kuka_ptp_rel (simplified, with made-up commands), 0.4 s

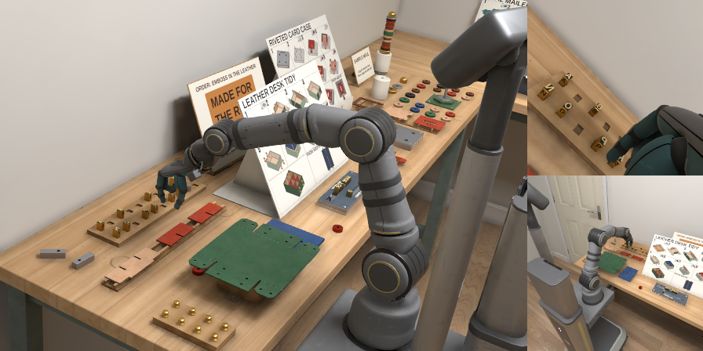R joints 5 17 6 98 -5 28 6, 571 14 79, 1 2 -100, 100 -4 1, 14, tips 13 21 105, 12 58 106, 6 36 62. Torso joints 404. Base. Camera -196 1185 887, 38 -80 -46, -87 -48 12

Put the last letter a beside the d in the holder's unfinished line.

PTP_REL {A1 -8.87, A2 17.43, A3 -2.04, A4 -24.73, A5 -4.70, A6 8.17, A7 8.40}
GRIP(14.4)
